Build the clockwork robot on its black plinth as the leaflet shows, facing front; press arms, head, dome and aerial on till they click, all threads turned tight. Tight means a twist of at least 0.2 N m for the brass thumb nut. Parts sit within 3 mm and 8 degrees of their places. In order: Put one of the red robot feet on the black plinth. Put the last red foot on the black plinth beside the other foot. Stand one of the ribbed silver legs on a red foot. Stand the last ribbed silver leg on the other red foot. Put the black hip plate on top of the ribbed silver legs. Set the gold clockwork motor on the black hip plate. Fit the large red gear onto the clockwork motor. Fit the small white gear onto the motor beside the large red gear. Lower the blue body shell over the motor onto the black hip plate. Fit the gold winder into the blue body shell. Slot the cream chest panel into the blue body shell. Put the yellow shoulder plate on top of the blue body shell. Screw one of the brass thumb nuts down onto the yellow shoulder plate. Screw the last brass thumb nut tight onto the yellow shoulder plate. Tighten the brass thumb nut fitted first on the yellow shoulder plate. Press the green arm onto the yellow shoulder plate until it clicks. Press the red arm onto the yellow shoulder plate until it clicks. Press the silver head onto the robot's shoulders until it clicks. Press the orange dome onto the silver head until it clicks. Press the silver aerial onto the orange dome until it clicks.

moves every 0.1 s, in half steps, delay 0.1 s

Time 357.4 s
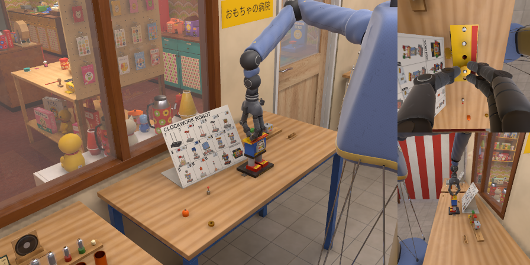C525 R555696670500600500548500412012t500482676i515516678m485517678e616565743

R502500492500592500500e503510503
R502498492498592502500e509512504
R502500492498588502500e507508504
R502498492500556500500e503508503
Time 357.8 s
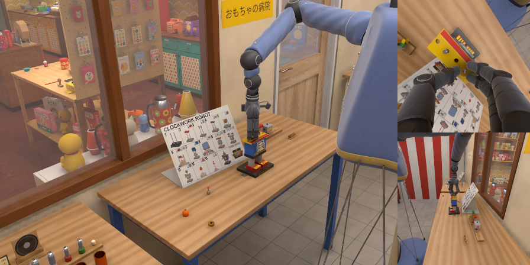C525 R555696670500600500488500401012t500481676i515515677m485516677e617566744

R499498494500520500500e500502500
hold
Ri500493497m500491497
R500500498500500500500
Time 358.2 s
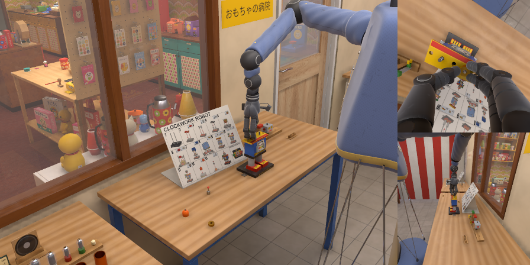C525 R555696670500600500462500407012t500482676i515515677m485517678e617567744

hold
hold
hold
R500500498
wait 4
R499500494500496500500t500508497i500496498m500495498
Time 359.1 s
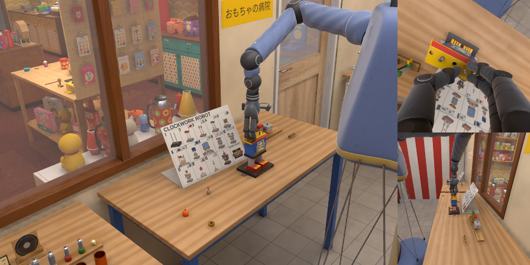C525 R555696670500600500463500407012t500482676i515516677m485518678e618567744

R498498491500494500500t500499500i500499500m500499500
R499498494t500499500i500502500m500502500
R501498496500492502500t500498499i500503500m500503500
R500498498500460500500t500498499i500504500m500505500
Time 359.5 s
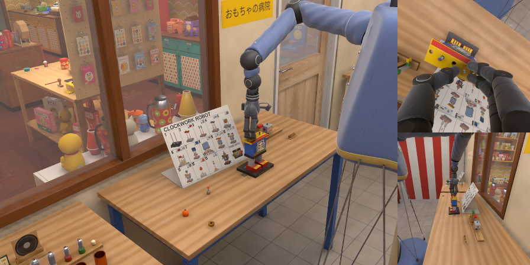C525 R555695669500600500467500406017t500479677i515518678m485519678e618567744

R498500498500424500500t500495499i500507500m500507500e497488497
R499500496500410500500t500494500m500505500
R501500496500408500500i500505500
R501502496500408500500t500498501e497486497
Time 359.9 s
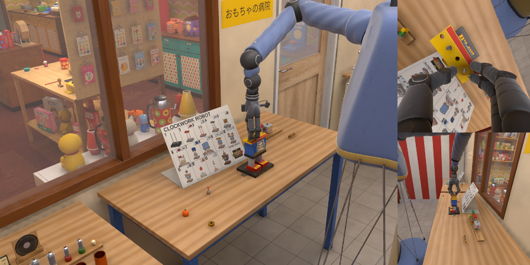C525 R555695669500600500521500402028t500474676i515524678m485525678e617565743

R498502498502408500500
R498500498502406500500
R501500496500408498500e495488497
R501500496500408500500
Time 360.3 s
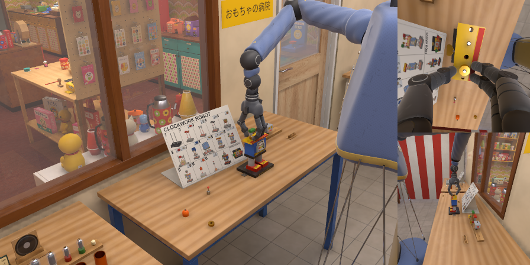C525 R555695669500600500585500448030t500473677i515525678m485525678e615562742

R499500494500408500500e493486494
R501500496502408500500
R501500496502408500500e493484494
R503500495500408500500
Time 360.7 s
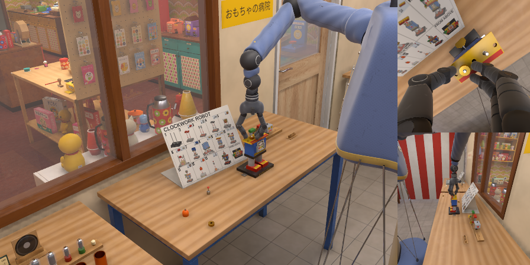C525 R554695669500600500599500517030t500473677i515525678m485525678e614558741

R501502494500418500500
R500504498500454500500
R500504498
hold
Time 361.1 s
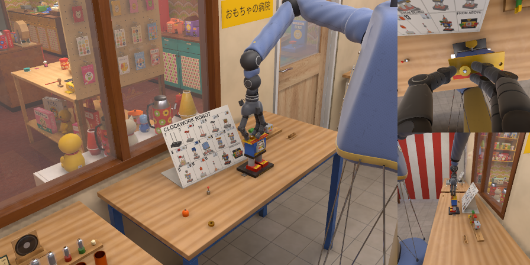C525 R554696669500600500585500553030t500473677i515525678m485525678e613558741

hold
Rt500505500i500496500m500495500
hold
Rt500506500m500495500
Rt500505500i500496500m500495500
